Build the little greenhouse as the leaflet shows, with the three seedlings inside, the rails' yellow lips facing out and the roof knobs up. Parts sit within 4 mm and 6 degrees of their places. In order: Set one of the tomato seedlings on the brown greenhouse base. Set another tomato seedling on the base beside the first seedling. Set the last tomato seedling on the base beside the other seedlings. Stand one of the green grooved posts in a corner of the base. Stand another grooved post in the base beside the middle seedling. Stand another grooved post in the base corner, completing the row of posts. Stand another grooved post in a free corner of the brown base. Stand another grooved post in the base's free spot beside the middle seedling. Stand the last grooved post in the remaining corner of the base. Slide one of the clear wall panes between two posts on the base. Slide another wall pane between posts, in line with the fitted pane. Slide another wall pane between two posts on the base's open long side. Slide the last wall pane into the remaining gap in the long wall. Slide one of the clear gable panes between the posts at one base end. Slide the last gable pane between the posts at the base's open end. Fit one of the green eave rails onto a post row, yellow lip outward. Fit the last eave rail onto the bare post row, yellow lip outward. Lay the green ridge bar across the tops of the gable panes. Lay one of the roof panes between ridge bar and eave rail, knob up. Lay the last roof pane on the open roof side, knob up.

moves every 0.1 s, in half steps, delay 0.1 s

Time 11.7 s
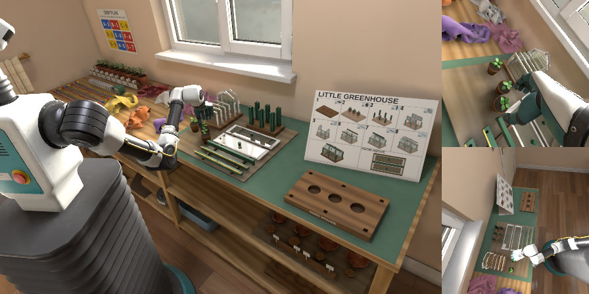C535 R457665541500600501520499598066t515507625i521587626m504587625r488588622l472590609e426642447

R498492501499538498500
R498494501499536498500
R497494500500536500500
R497492500500538500500
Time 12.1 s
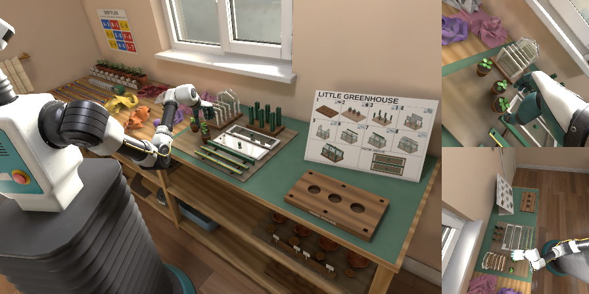C535 R457664541500600500550500587066t515507625i521587626m504587625r488588622l472590609e418642450

R497492500499538498500
R497492500499536498500
R497492500500536500500
R499494498500536500500
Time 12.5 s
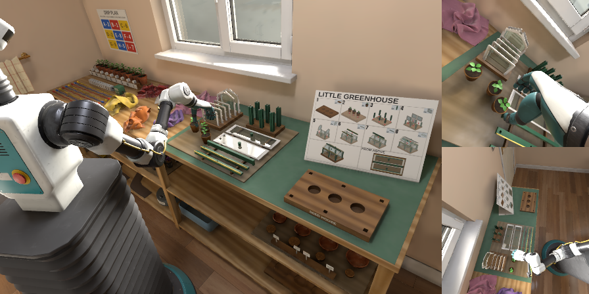C535 R457663541500600500569500572066t515507625i521587626m504587625r488588622l472590609e415641452

R497500500500534500500
R497518500499526498500
R497534500499518498500
R499528498
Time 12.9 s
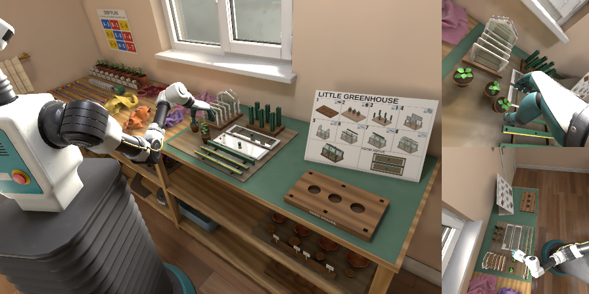C535 R457667542500600499584500554066t515507625i521587626m504587625r488588622l472590609e411640455

R499508498
R499496498502500499500
hold
R498500497
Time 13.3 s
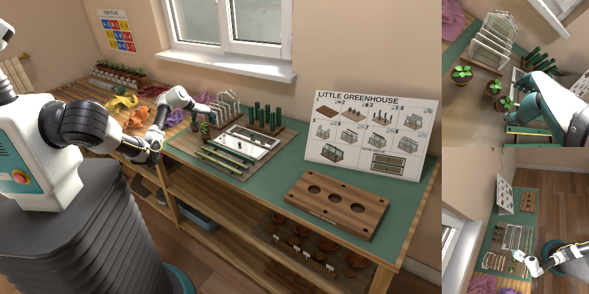C535 R457668542500600500585500553066t515507625i521587626m504587625r488588622l472590609e411640455

R499518498
R499536498
R499550498
R499554498
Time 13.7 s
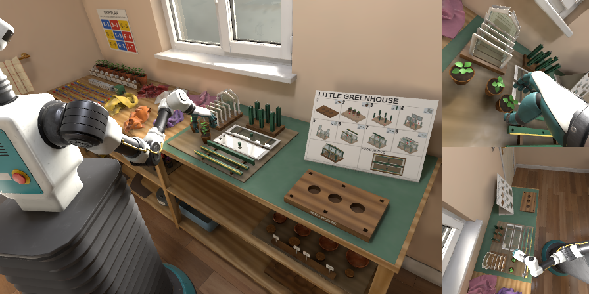C535 R457676542500600500585500553066t515507625i521587626m504587625r488588622l472590609e411641453

R498546497
R499532498
R499516498
hold
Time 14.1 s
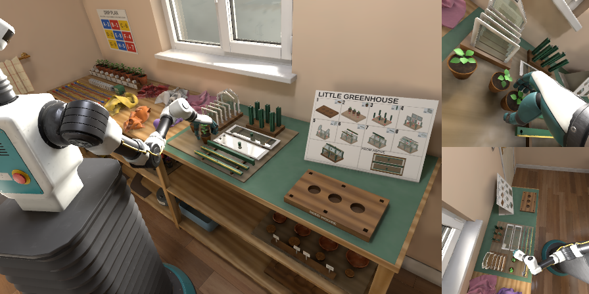C535 R457684541500600500585500553066t515507625i521587626m504587625r488588622l472590609e411642452

hold
Rt500504500i500496500m500495500r500495500l500495500
hold
Rt500504500i500496500m500495500r500495500l500495500
Rt500504500i500496500m500495500r500495500l500495500
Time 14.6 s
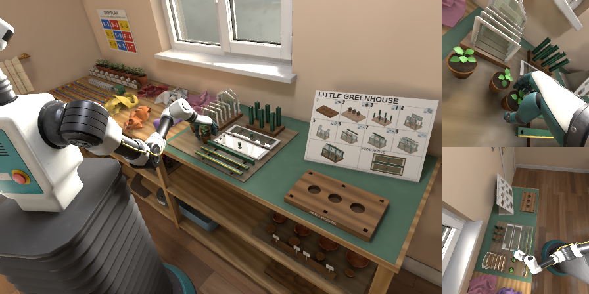C535 R457684541500600500585500553059t515510625i521584626m504583625r488583622l472585609e411642452

Rt500504500i500495500m500495500r500495500l500494500
Rt500504500m500495500r500495500l500495500
Rt500504500i500495500m500495500r500495500l500495500
Rt500504500i500495500m500495500r500495500l500495500
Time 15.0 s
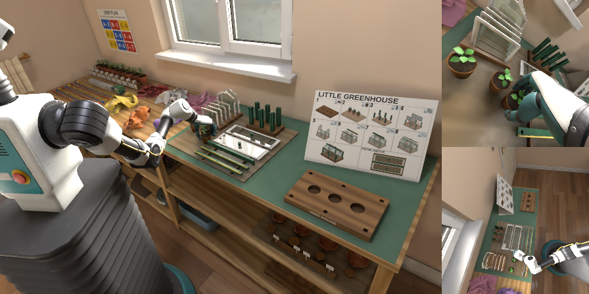C535 R457684541500600500585500553049t515514625i521579626m504577625r488577622l472578609e411642452

Rt500499500i500494500m500495500r500495500l500495500
Rt500499500i500494500m500500499r500495500l500495500
Ri500494500r500495500l500495500
Rt500505499i500499499m500499499r500496500
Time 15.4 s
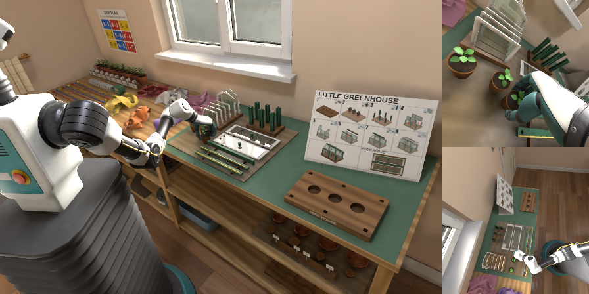C535 R457684541500600500585500553046t515513625i521573626m504574626r488572622l472573609e411642452

Rt501511499i500498499m500496500
Rt501512499i500497499
Ri500495499r500499500
Rt500509499i500494499m500496499
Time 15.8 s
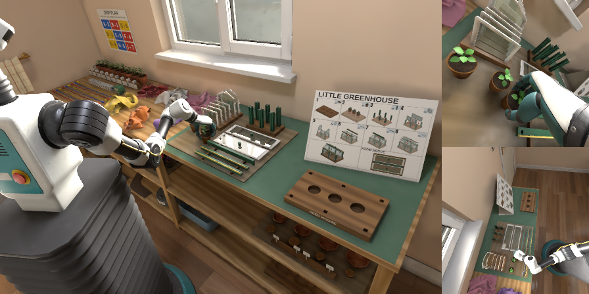C535 R457684541500600500585500553044t515515624i521573625m504574625r488568622l472569609e411642452

Rm500495499
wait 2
R497482500
R499464498
R504444495
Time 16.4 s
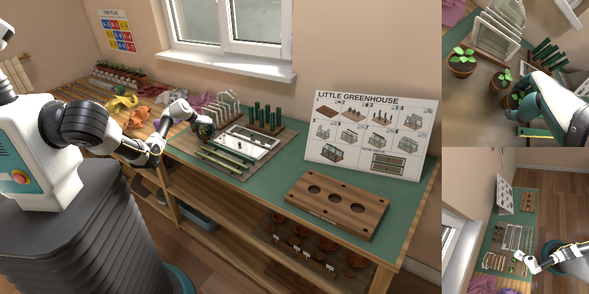C535 R457683541500600500585500553043t515515624i521573625m504574625r488567622l472569609e411642452

R514434489
R533432480
R546440472
R546456472
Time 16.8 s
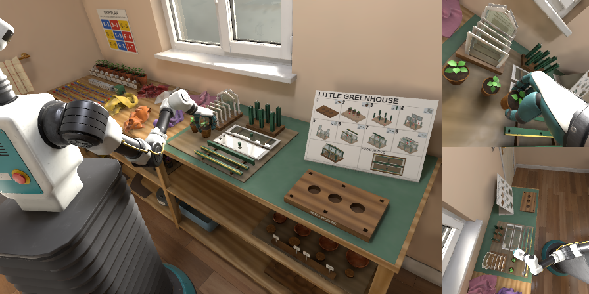C535 R462669539500600500585500553043t515515624i521573625m504574625r488567622l472569609e416641452

R539468478
R522480486498502501500
hold
R499496498500500500500
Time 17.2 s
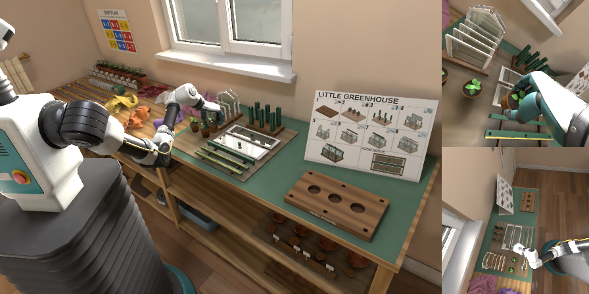C535 R469664535499600500585501553043t515515624i521573625m504574625r488567622l472569609e420641451

hold
hold
B499496495
B497489487
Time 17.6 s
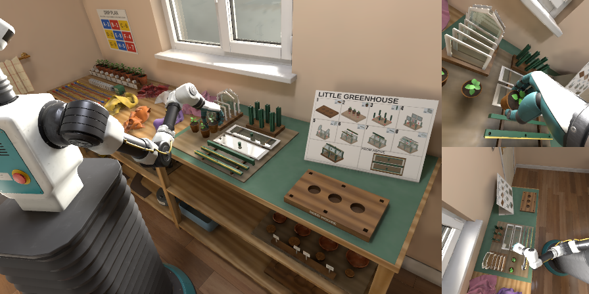C535 R469664535500600500585501553043t515515624i521573625m504574625r488567622l472569609e420641451

B495482477
B493475468
B492468461
B490462454
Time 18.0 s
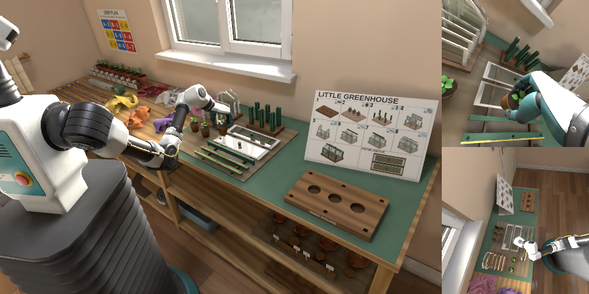C535 R488664522500600500589500546043t515515624i521573625m504574625r488567622l472569609e435641439

B488458448
B487456445
B487454442
B487455442
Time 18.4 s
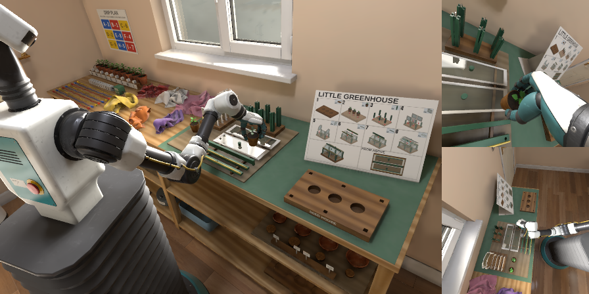C535 R522664490499600500595501531043t515515624i521573625m504574625r488567622l472569609e457641417

B486455444
B487456445
B488460449
B490465455
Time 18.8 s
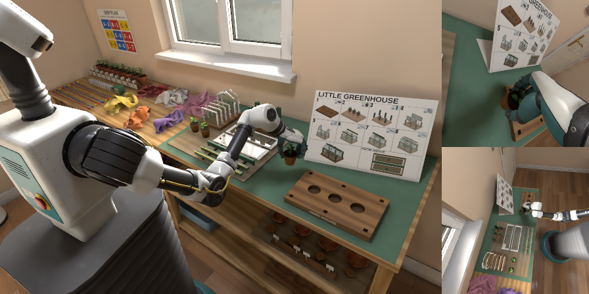C535 R552664451499600500599501515043t515515624i521573625m504574625r488567622l472569609e475641391

B492469462
B494476470
B495483478
B497491488
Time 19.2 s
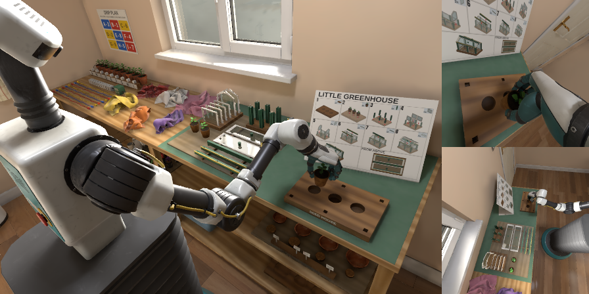C535 R567664427499600500600501505043t515515624i521573625m504574625r488567622l472569609e482641378

hold
hold
R497496501
hold
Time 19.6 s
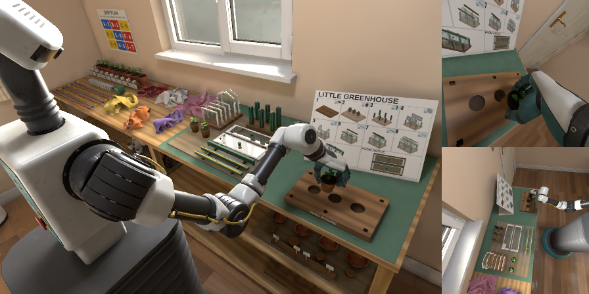C535 R569664421500600500600500503043t515515624i521573625m504574625r488567622l472569609e484641374

hold
hold
hold
hold
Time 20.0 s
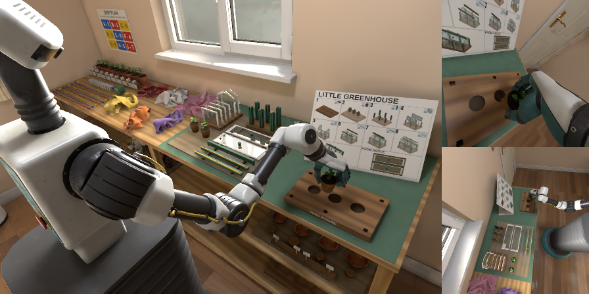C535 R569664421499600500600501503043t515515624i521573625m504574625r488567622l472569609e484641374

R514506493498494499500
R535516484498486499500
R553526476499480497500
R561530471497476497500
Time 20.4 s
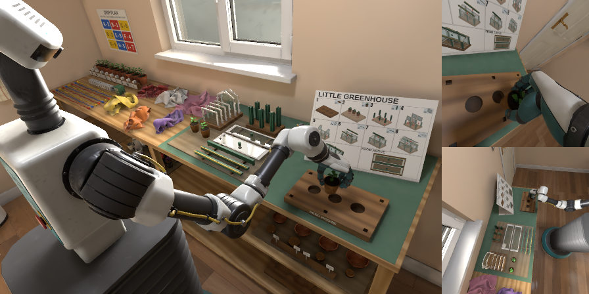C535 R574667419500600499600500509043t515515624i521573625m504574625r488567622l472569609e488640370

R563532472495476496500
R558528474497478497500
R549524479499480497500
R537516483499486497500
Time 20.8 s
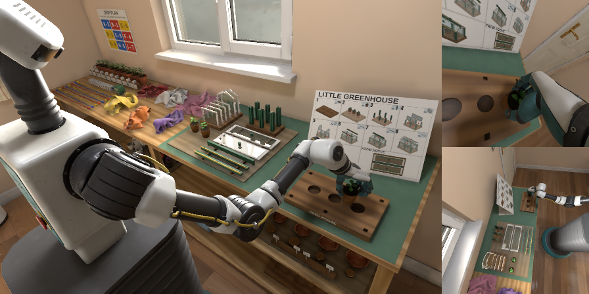C535 R588675413502600496597499526043t515515624i521573625m504574625r488567622l472569609e496636366

R519506490499492497500
R504498495
hold
R496496500
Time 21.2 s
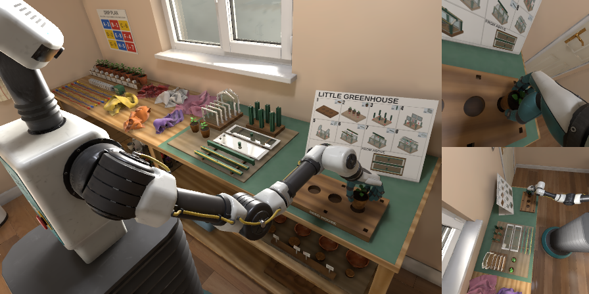C535 R592677412503600496595499531043t515515624i521573625m504574625r488567622l472569609e498634366

hold
hold
hold
R497498501
R497502501
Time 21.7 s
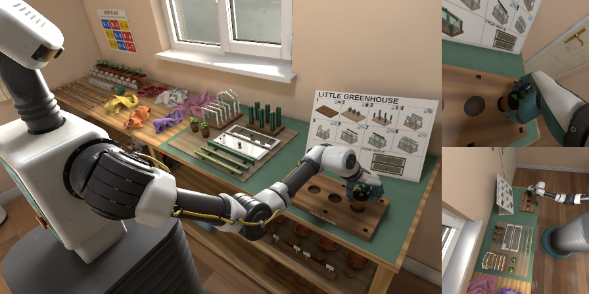C535 R592677412503600496595499531043t515515624i521573625m504574625r488567622l472569609e497634366

R497506501
R496506499
R496506499
R498508499
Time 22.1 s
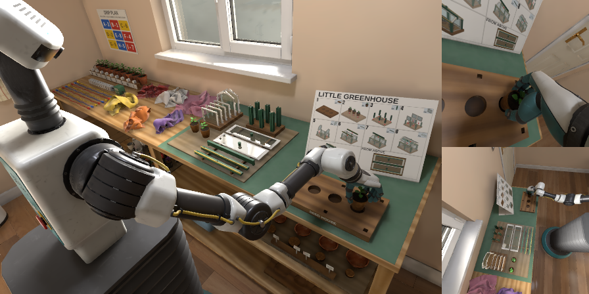C535 R591679412503600496595499531043t515515624i521573625m504574625r488567622l472569609e497635366

R498508499
R498506499
R496508499
R496508500
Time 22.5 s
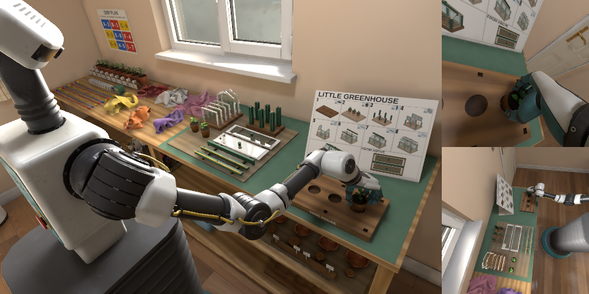C535 R592682412503600496595499531043t515515624i521573625m504574625r488567622l472569609e497635366

R496506500
R498506499
R498508499
R497504501
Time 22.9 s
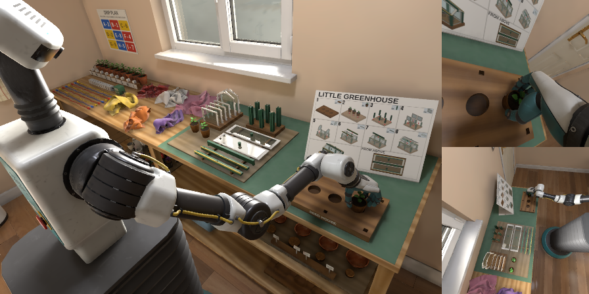C535 R592684412503600496595499531043t515515624i521573625m504574625r488567622l472569609e497635366

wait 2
R496498499
hold
Rt500505500i499498500m500498500
Rt500499500i500499500m500499500
Rt500498500i500502500m500502500r500502500l500502500
Rt500496500i500504500m500504500r500505500l500505500
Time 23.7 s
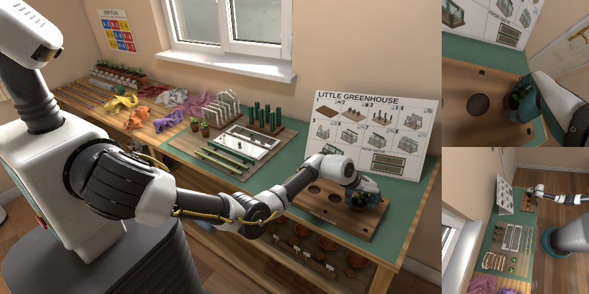C535 R591685412503600496595499531046t515513625i521573626m504574626r488567622l472570609e497635366

Rt500491500i500513500m500512500r500512500l500516500
Rt500494500i500511500r500517500l500516500
Rt500498500m500506500r500513500
hold
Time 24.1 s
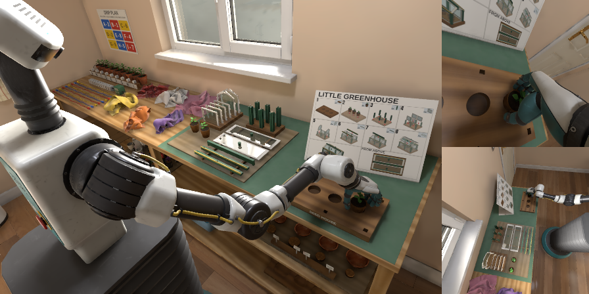C535 R591685412503600496595499531063t515507625i521585626m504585626r488582622l472586609e497635366

R497480501
R497456501
R494432504500498500500t500498500i500502500m500502500r500502500l500502500
R488418513500494500500
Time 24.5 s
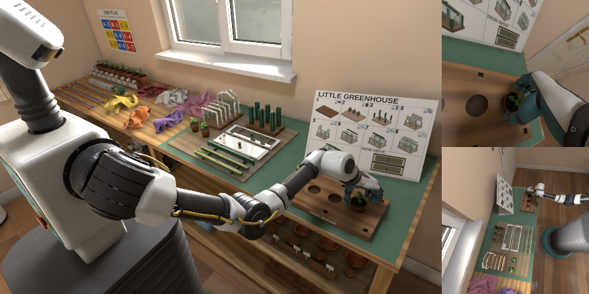C535 R591677412503600496595499531063t515508625i521586626m504586626r488586622l472588609e497635366

R474432533500486500500
R454462561501474503500
R442488580503468503500
R441494582503466503500
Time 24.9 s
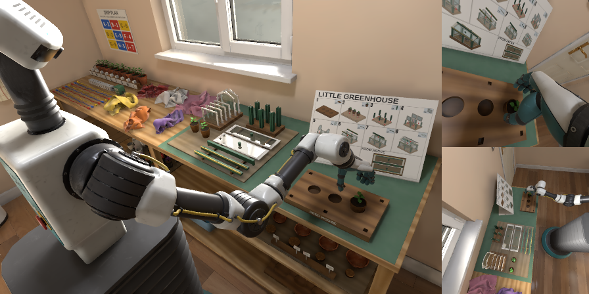C535 R583669424502600497589499546066t515506625i521587626m504587626r488587622l472590609e495635370

R447494572501470503500
R458494556502476501500
R471496536502484501500
R486496514
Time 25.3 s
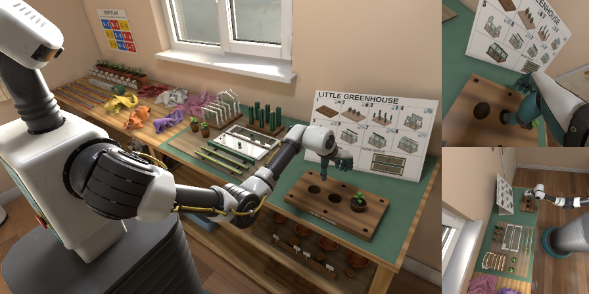C535 R575668435502600498579500561066t515506625i521587626m504587626r488587622l472590609e492635375

hold
hold
hold
B501503503
B502512514
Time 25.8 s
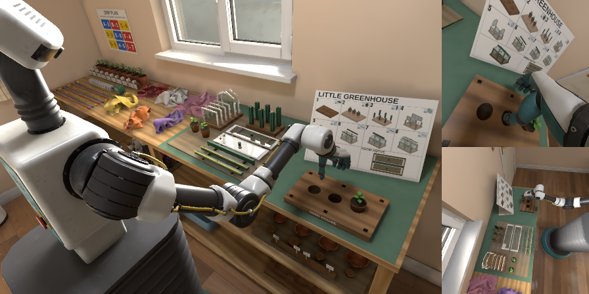C535 R574668436501600499578500562066t515506625i521587626m504587626r488587622l472590609e491635376

B505524528
B507535542
B508546554
R493496505 B509554562
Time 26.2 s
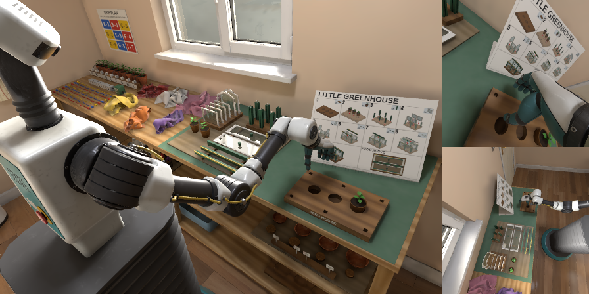C535 R559668462501600499572500570066t515506625i521587626m504587626r488587622l472590609e479635398

B510559568
B510562573
B510562573
B509559569
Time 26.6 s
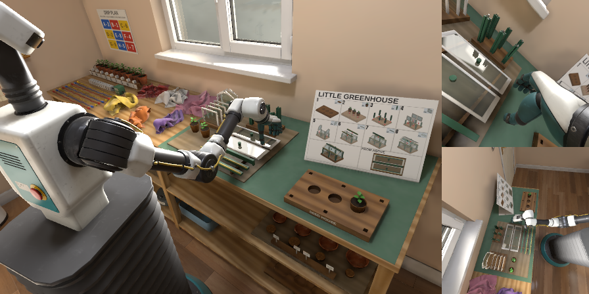C535 R523668505502600499558500581066t515506625i521587626m504587626r488587622l472590609e460635424

B508552561
B507543551
B506533539
B504521525
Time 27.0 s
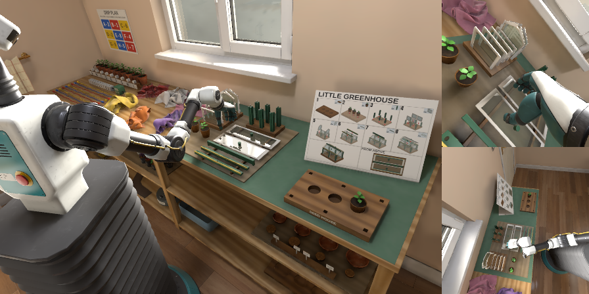C535 R475668544502600499540500591066t515506625i521587626m504587626r488587622l472590609e429635453

B502509511
hold
hold
hold
